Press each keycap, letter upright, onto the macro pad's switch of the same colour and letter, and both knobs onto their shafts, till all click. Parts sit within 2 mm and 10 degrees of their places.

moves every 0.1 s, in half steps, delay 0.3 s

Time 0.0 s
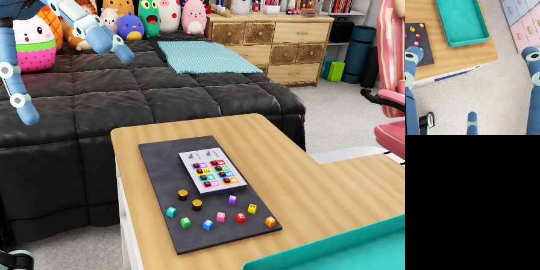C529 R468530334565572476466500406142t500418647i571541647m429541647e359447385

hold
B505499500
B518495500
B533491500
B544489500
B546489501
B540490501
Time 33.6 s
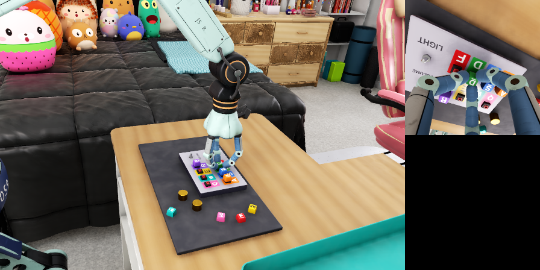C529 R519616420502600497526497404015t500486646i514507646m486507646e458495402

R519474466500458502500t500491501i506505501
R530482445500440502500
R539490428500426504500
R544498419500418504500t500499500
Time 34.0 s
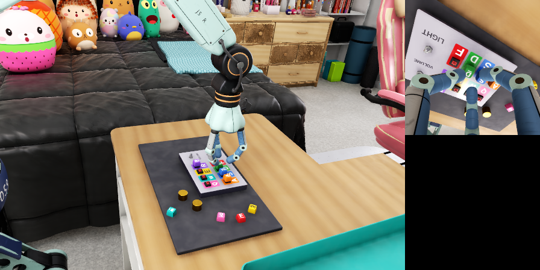C529 R521610416502600498542497409031t500477646i520511646m479511646e457492400

R547502415502416502500t500499500i501501500
R544508421502416502500
R539516430502416502500
R529526447502422502500m500501500
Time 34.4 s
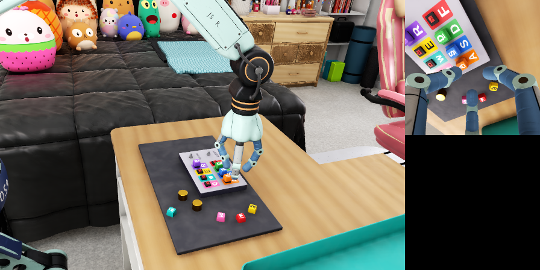C529 R531609399501600499585499448036t500474646i522513646m477512646e461495391

R518536464500430500500
R508534483500450500500
R503524494500470500500
R502510500500486500500
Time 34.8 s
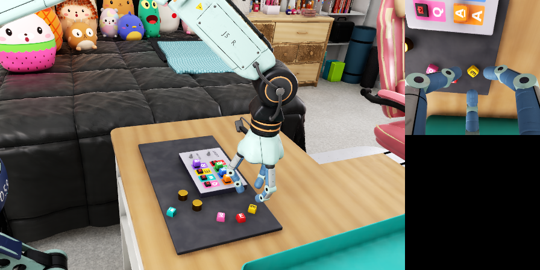C529 R537614387500600500600500504037t500474646i523513646m477513646e466503385

hold
hold
hold
R500514500t500512500i491494500m509495500
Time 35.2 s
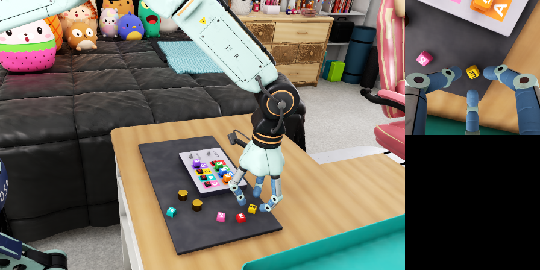C529 R538617386500600500598500517037t500474646i523514646m477513646e467506384

R500526500500504500500
R500526500t500505500i496497500m504497500
R500518500t500504498i494497498m506496498
Rt500502500i497498500m503498500
Rt500505499i495497498m505497498
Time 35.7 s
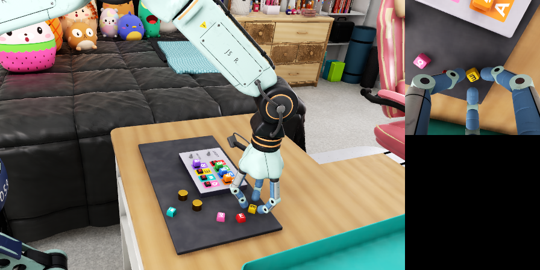C529 R538621386500600500599500516020t500484647i516509647m484509646e468508384

Rt500509496i490495495m510494495
R500502500t500513493i485492491m515491491
Rt500508496i491495495m510494495
R500500500
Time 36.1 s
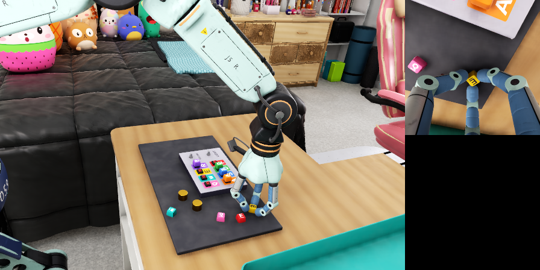C529 R538622386500600500599500516016t500485647i514508646m486509646e468509384

R500492500500502500500m509493495
R500482500500508500500
R496464502500528500500
R491450509500548500500
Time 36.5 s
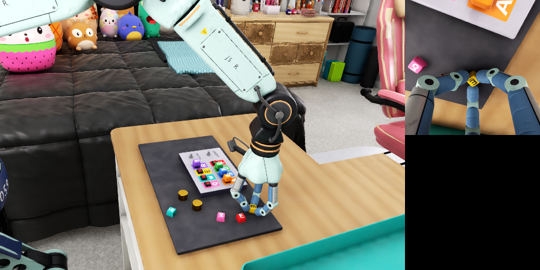C529 R538622386500600500599500516014t500486646i513507645m486509646e468509384

R480450520500570500500
R467460532498586500500i491496495m511493494
R456474543498592500500t500509496i489495494m512492493
R449486550500594500500t500510495i488494493m514491492
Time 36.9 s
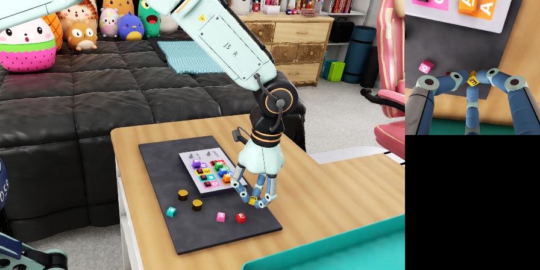C529 R536614388500600500599500489014t500486646i513507645m486508646e464501385

R447494550500598500500t500511494i487493493m514490491
R447498550498596500500
R447500550498596500500
R449502548500596500500
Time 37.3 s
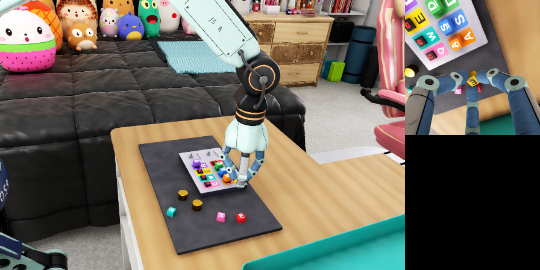C529 R526609397500600500569500427014t500486646i512507645m486508646e459491391

R452502543500596500500
R456506541500596500500
R464510536500590500500
R473516527500578500500
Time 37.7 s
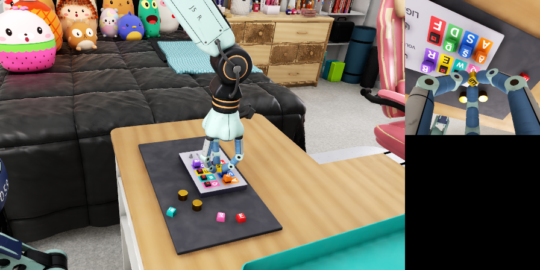C529 R515609408500600500504500400014t500486646i512507645m486508646e454486396

R484516516500556500500
R492516505500536502500
R498510500500516502500t500509496i490495495m512492493
R500504500500504500500t500507497i492497496m510493494
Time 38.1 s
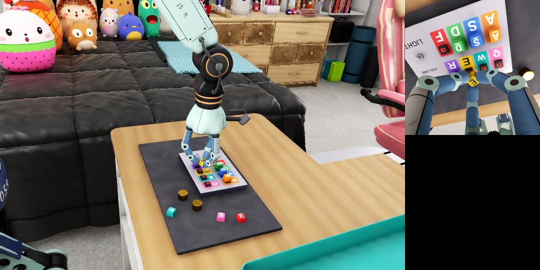C529 R508612415500600500445500417014t500486646i512507645m486508646e452485399

hold
hold
R502502500502514502500i492496496
R502504500506526503500
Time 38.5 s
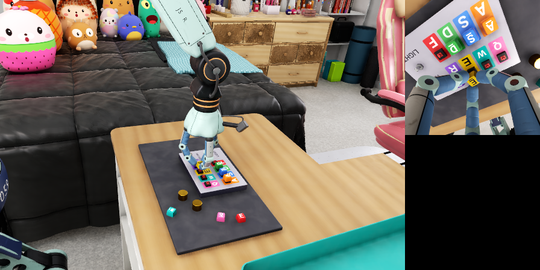C529 R507614415500600500435500424014t500485646i512507645m486508646e453486400

R502508500504520502500
R500510500
R500512500
R500514500
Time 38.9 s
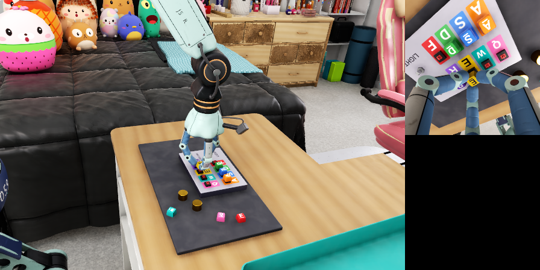C529 R507614415499600503427501431014t500485646i512507645m486508646e453487399

R500514500
R498516500t500508496m511492494
R498522500t499509496i490495495m512491493
R498524500t499510495i489494494m514490492
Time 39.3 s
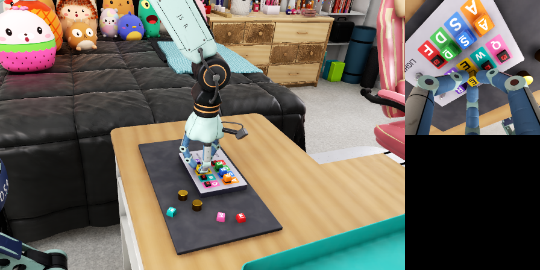C529 R507617415499600503426501433014t500486646i512507645m486508645e454488399

R500524500500500502500t500511495i487492493m515492492
R500520500
R498512500
R498502500
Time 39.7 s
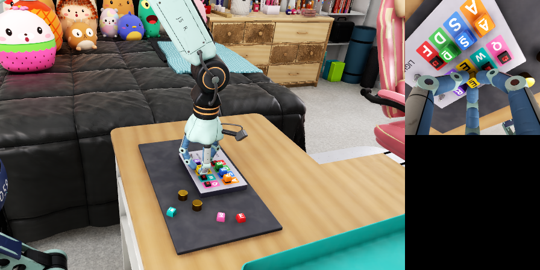C529 R507617415499600503426502433014t500486645i512507644m485509645e455489399

R498498500
R500496500
R500496500
R500496500t500507497i492495496m509494496
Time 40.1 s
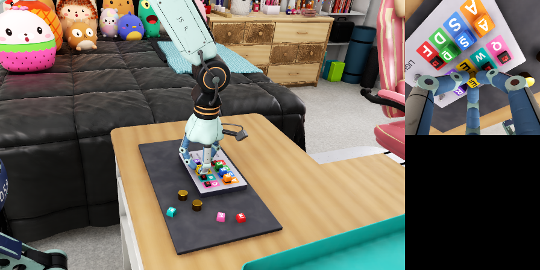C529 R507617415499600503426501433014t500486645i512507645m486509645e454488399

Rt500508496i490494495m511493495
Rt500510495i488493493m513492493
Rt500508496i490495494m511494494
Rt500503499i497498498m503498498
R500494500t500499500i501501500m499501500
R500484500500498500500t500497500i503502500m497502500
R502474498500492500500t500495500i504502500m496502500
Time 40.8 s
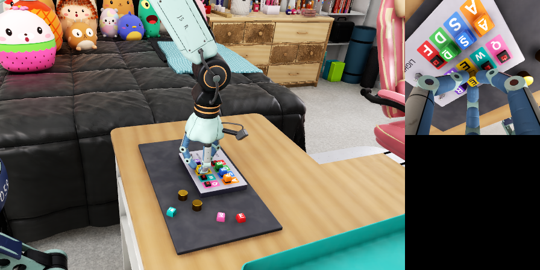C529 R507617415498600503426501433015t500486646i512507645m486509646e454488399

R510470483500474498500t500490500i508505500m493504500
R522472463500454498500i508504501m494503500
R538482440500432498500t500494500
R550492420500416498500m498500501
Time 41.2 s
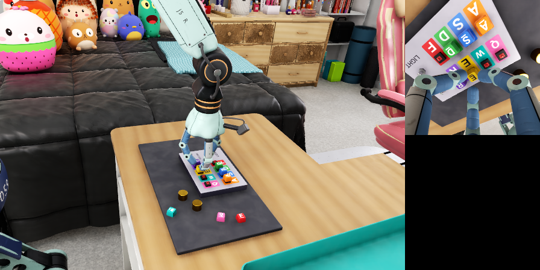C529 R509611413499600503436502423029t500478646i518511645m480512646e453485398

R555498410500410498500
R557502408500408498500
R553506414500408498500
R548514423500408498500
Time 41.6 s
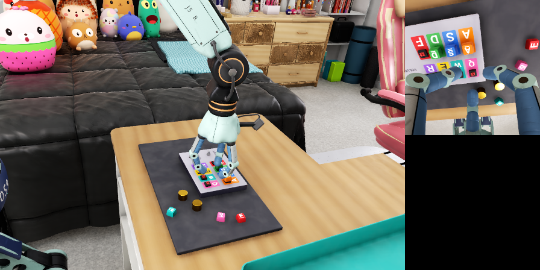C529 R518609398499600502485502401036t500474646i522513646m477513647e456487390

R536526442500412498500
R524536461498424498500
R512534481498444498500
R505524493500466498500
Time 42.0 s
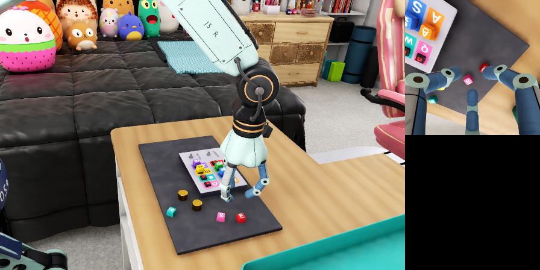C529 R528612381499600501550501413036t500474646i522513646m477513647e462495382

R500512498500484500500
R500504500
hold
hold
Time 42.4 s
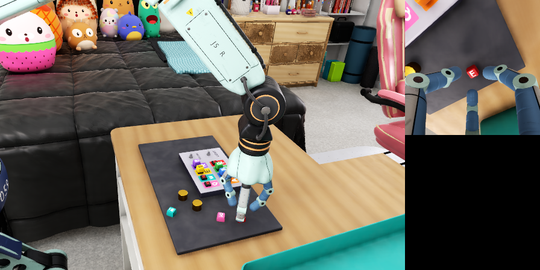C529 R530617378500600500573500432036t500474646i522513646m477513647e464499381

R500512500t500505501i496498501m506497500
R500524500t500511501i490495501m510494500
R500526500t500509500i493496500m507496500
R500518502t500505498i493496497m507496497
Rt500503499i497498499m503498499
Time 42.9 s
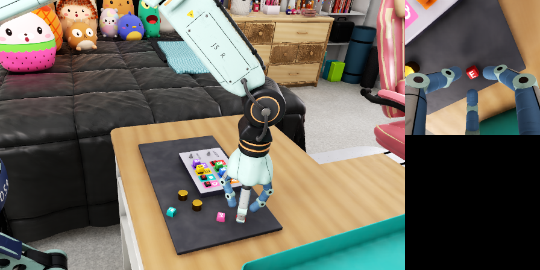C529 R530619379500600500573500432031t500476647i521512647m480512647e465501381

R500502500t500505498i494496497m506497497
Rt500509497i490494495m510494495
Rt500511495i486492492m514491492
R500502500t500509496i489494494m511493494
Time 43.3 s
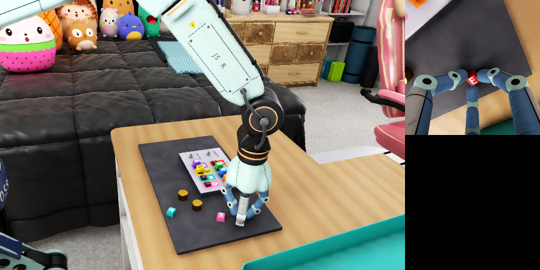C529 R530622379500600500573500432016t500484646i514508646m486508646e466502381

R500500500i490495496m510493495
R500488500500496500500
R500472502500490500500
R497452514500474500500
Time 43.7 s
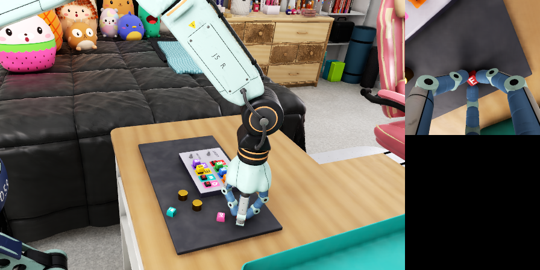C529 R530622379500600500573500431014t500485646i512507645m487508646e466502381

R491440533500456500500
R483450564500434500500i491495494
R474470593500418500500i490494494m511492494
R469488612500412502500t500510495i488494493m513491492
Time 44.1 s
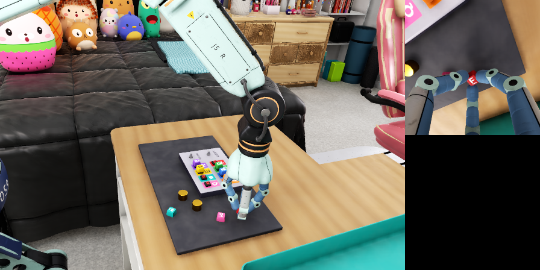C529 R530615381500600500582500442014t500485646i512507646m486508646e462496383

R468496616502410502500t500511494i487493492m515490491
R469500610502410502500t500512494
R472502601502410500500i487492492
R477508585502416500500
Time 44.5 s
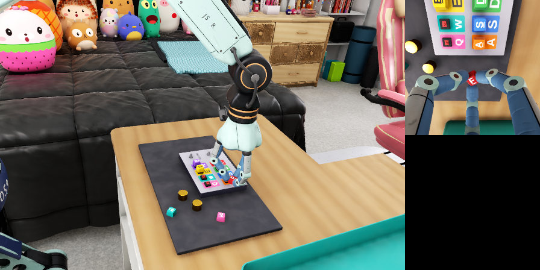C529 R523609405500600500600500509013t500485646i512507645m486508646e458491394

R483514566500426502500
R490518539500446502500
R496518517502468500500
R498512504502486500500t500510495i490494494m513491492
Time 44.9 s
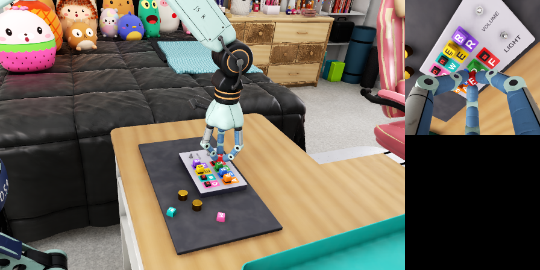C529 R518610422500600500579500561013t500485646i511507645m486508646e456492403

Rt500508497i492495496m510492494
R500500500500500500500
hold
hold
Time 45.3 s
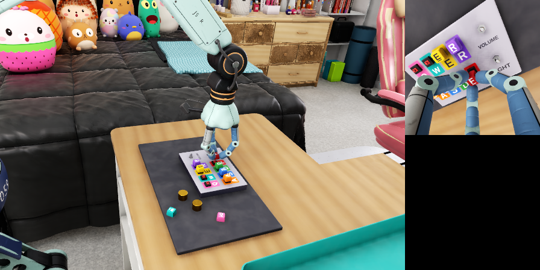C529 R517613426500600500564500576013t500485646i511507645m486508646e456493404

R500502500496508496500
R498504502493514493500
R498506502495510494500
R500510500
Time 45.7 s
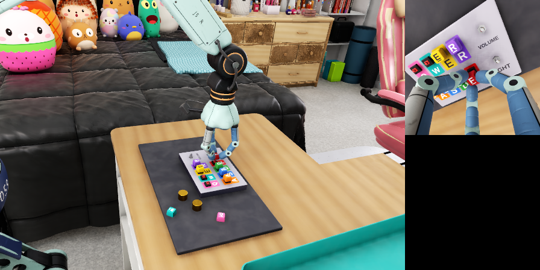C529 R517613426501600499566500575014t500485646i512507646m486507646e456493405

R500514500
R500514500
R500514500
R500518500t499510495i491495495m511492494
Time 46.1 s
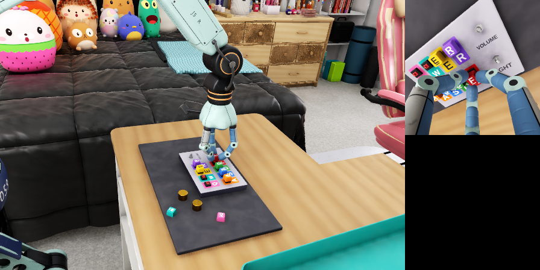C529 R517615426503600497569500572014t500485646i512507646m486507646e456494406

R500522500t499511494i490494494m512491493
R500524498t499512494i489493494m514490492
R500524498i487493493m516492491
R500520498
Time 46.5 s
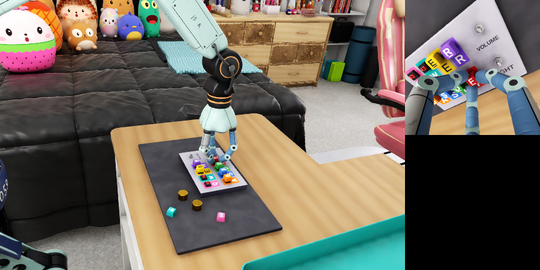C529 R517617426504600497569500572013t500484646i511506645m486507646e457495406

R500512498
R500502498
R500498500
R500494500
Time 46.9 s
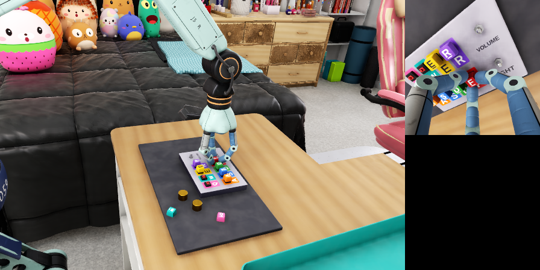C529 R517617426504600497570500572013t500484646i511506644m487508645e457495406

hold
Rt500511495i488493493m513491492
Rt500512495i487492492m514490492
hold
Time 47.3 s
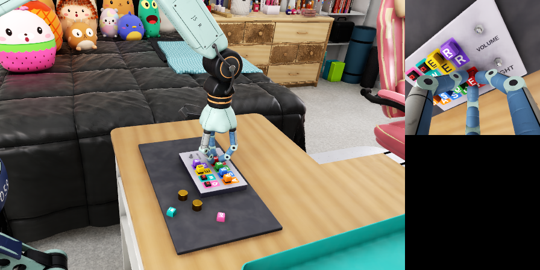C529 R517616426503600497569500572013t500485646i511507645m488508646e456495406

Rt500509496i490494494m511492494
R500496500t500503498i496498498m504497498
R500492500t500499500i501501500m499501500
R500482498500498500500t500497500i503502500m497502500
R497472494500494502500t500495500i504503500m495502500
R488472477500480502500t500491500i509505501m492504500
R473476453500462502500i509505501m493503500
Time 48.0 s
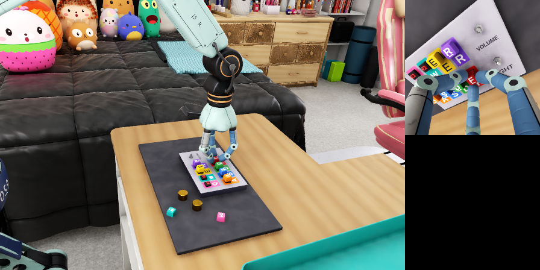C529 R517614426503600497569500572016t500483646i512507645m487509646e456493406

R456484424500444504500t500495500
R446492405500432504500m497501501
R441496394500424504500
R436500390500422504500
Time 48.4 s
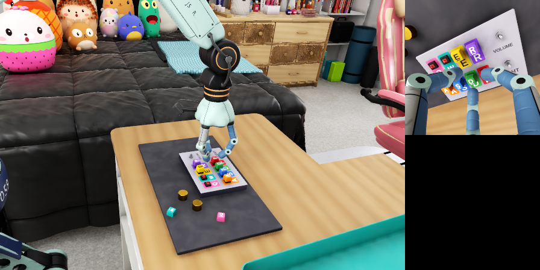C529 R511609416502600497547501588034t500475646i521513646m479513646e452485400

R439504394500422504500
R446510403500424504500
R458524428500428504500
R471536453500436502500
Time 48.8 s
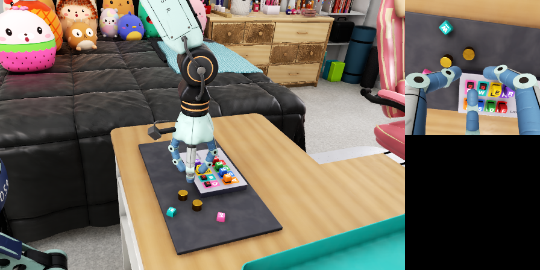C529 R498609393502600499492501600036t500474646i522513646m477513647e447476389

R485536473500454502500
R495528490500472502500
R500514498500486500500
hold
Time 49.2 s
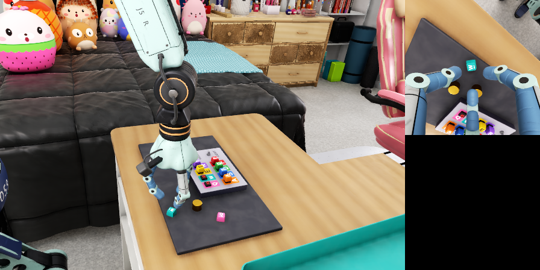C529 R491616381500600500447500585036t500474646i522513646m477513647e449478383

hold
R502514500500500500500t500506500i496497500m506497499
R502528500500498500500t500512500i491494500m510494499
R502526500t500506500i495497500m505497500
